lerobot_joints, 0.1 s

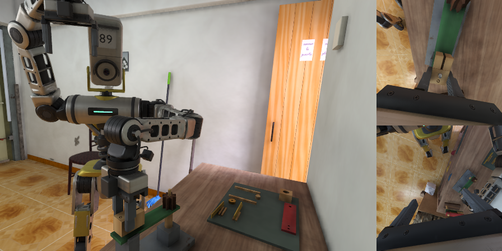R joints 156 3 -113 55 154 -115 53, 340 -25 1410, 0 0 -100, 0 100 0, 110. L joints 87 24 -82 67 85 -95 -6, 556 148 1015, 0 0 -100, 75 66 0, 34. Torso joints 459. Base. Camera 989 213 1311, -97 16 -17, 16 99 5
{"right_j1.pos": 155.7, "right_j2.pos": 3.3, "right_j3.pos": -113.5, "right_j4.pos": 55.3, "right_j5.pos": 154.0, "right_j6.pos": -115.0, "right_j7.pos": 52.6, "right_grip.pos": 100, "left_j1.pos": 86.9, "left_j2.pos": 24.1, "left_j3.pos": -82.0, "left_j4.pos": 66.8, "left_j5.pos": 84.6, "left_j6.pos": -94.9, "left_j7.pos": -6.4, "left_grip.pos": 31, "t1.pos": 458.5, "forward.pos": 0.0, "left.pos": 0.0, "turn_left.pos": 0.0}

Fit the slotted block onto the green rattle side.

{"right_j1.pos": 155.6, "right_j2.pos": 3.2, "right_j3.pos": -113.5, "right_j4.pos": 55.1, "right_j5.pos": 153.9, "right_j6.pos": -115.1, "right_j7.pos": 52.5, "right_grip.pos": 100, "left_j1.pos": 85.8, "left_j2.pos": 24.0, "left_j3.pos": -82.3, "left_j4.pos": 66.4, "left_j5.pos": 84.1, "left_j6.pos": -93.9, "left_j7.pos": -6.6, "left_grip.pos": 0, "t1.pos": 458.4, "forward.pos": -0.1, "left.pos": -0.1, "turn_left.pos": 0.0}
